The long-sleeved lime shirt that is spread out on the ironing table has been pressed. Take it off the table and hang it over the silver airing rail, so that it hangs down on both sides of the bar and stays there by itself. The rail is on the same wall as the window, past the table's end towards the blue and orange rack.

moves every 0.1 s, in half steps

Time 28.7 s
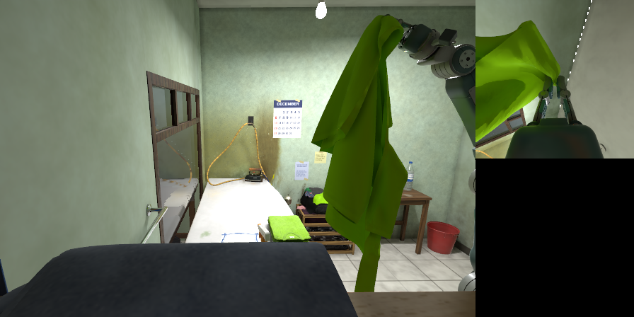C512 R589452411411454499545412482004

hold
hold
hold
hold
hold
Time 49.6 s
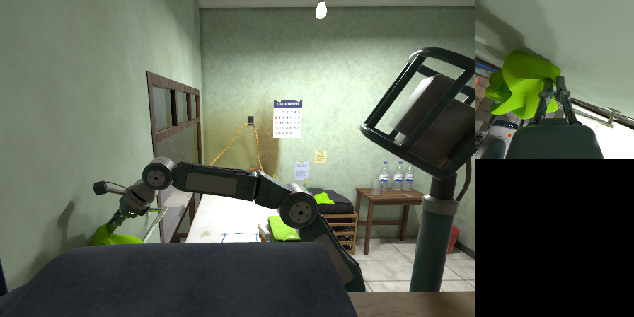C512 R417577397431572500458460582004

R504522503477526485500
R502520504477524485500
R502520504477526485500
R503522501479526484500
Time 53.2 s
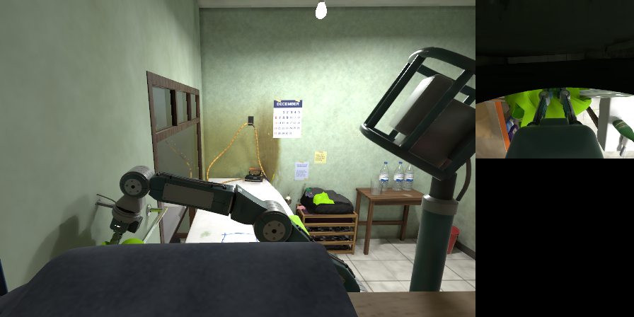C512 R417592398457590500499500600004

hold
hold
hold
R503500501
R504512500501500497500
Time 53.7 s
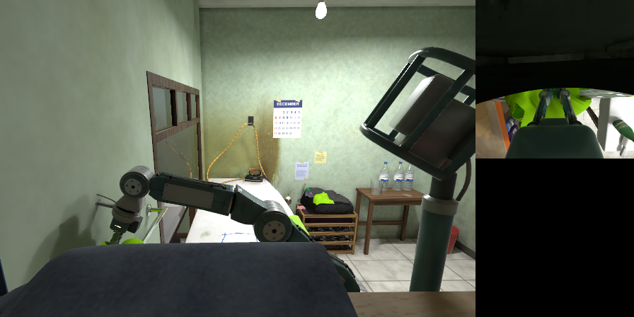C512 R417592398457590500499500600004

R504528500501500493500
R503538501500500491500
R501540502498500492500
R501540502499500494500
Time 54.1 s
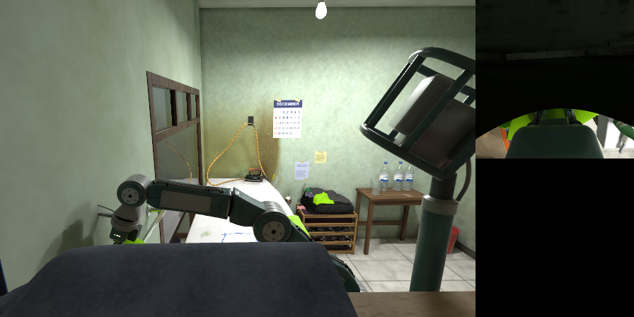C512 R417599397462593500499500600004

R504536503499500494500
R504530503500500496500
R504526503501500497500
R505520502
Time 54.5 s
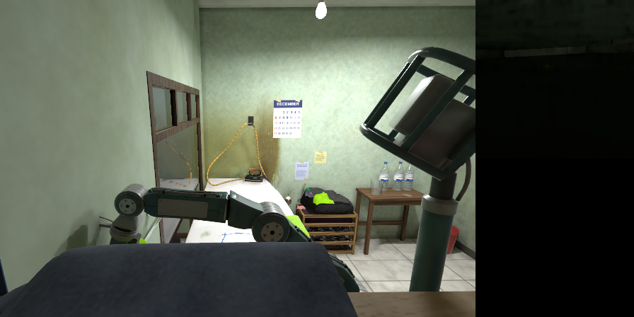C512 R416606397466594500499500600004

R505514502
hold
hold
R507508501
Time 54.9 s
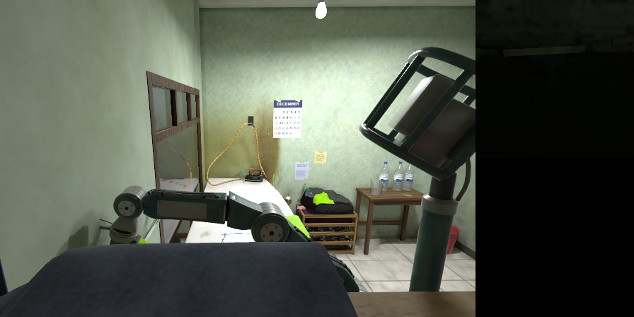C512 R416607397466594500499499600004

hold
hold
hold
hold
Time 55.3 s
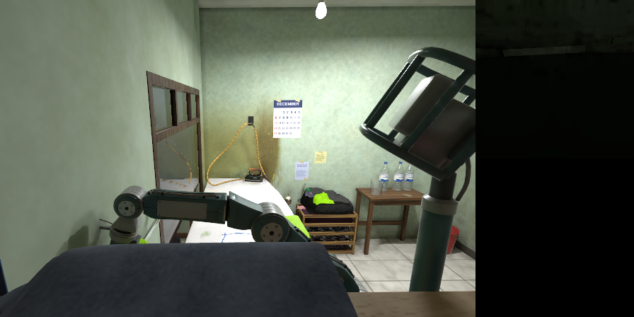C512 R416607397466594500499499600004

hold
hold
hold
hold
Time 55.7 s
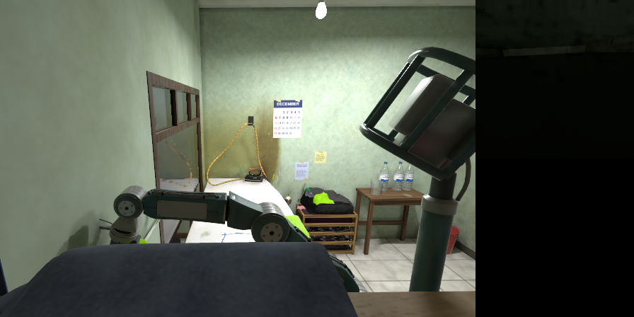C512 R416607397466594500499499600004

hold
hold
hold
hold
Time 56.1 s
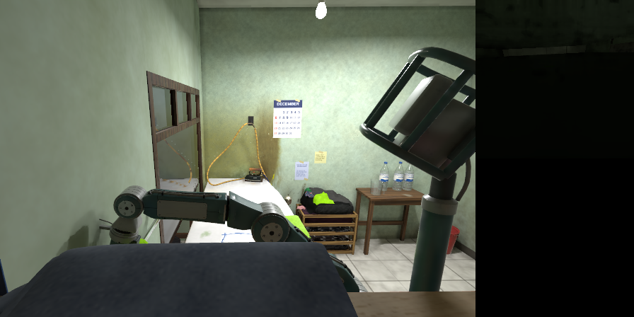C512 R416607397466594500499499600004

hold
hold
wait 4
R505506502498500501540
R505502502498500501540
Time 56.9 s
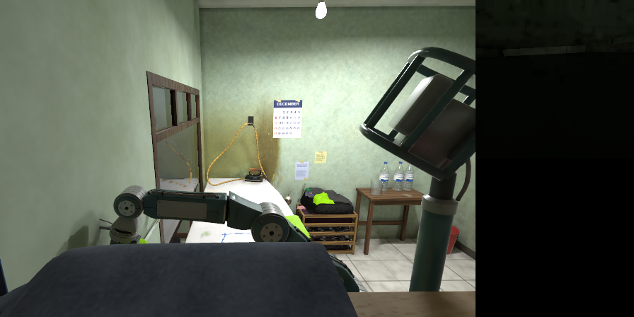C512 R416607397467594500498500600005

R504500503499502503540
R504496503499502503540
R502494504
R502490504500500504500
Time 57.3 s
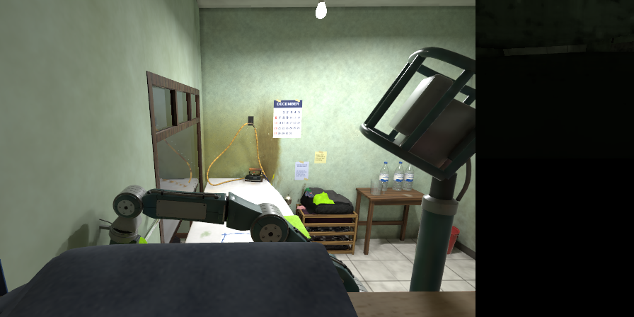C512 R416607397467594500499500600052

R502486504
R504480503501502506500
R501474502499502507500
R501464502498500510500
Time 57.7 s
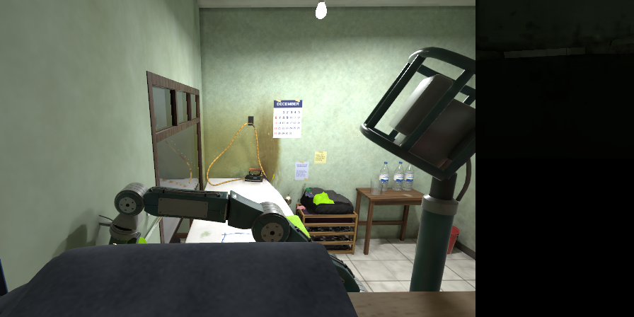C512 R416604397464593500499500600052

R499456503499500512500
R499450503500500513500
R501446502501500515500
R504440503499500516500
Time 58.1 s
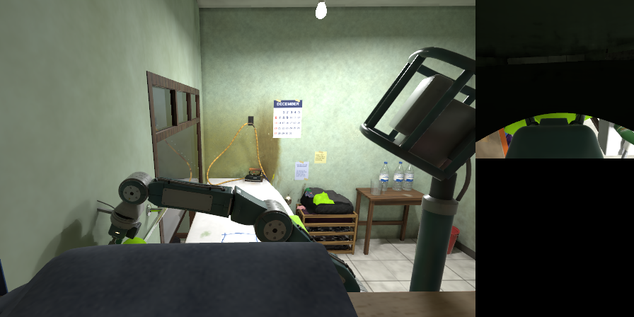C512 R415594397455589500499500600052

R505438502500500518500
R505440502500500518500
R505462502
R504484503500500504500
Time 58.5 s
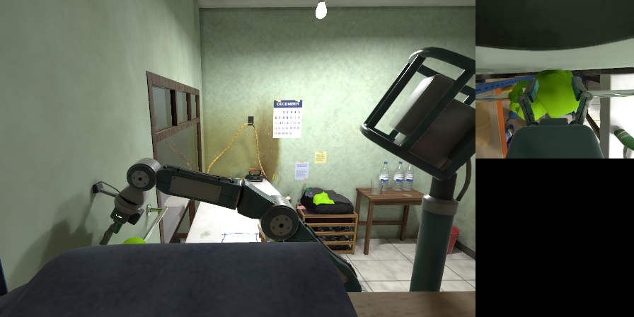C512 R416583397446584500499500600052

hold
hold
hold
hold
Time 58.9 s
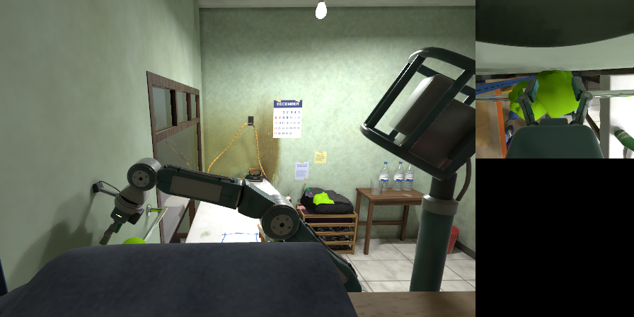C512 R416583397445584500499500600052

hold
hold
hold
hold
hold
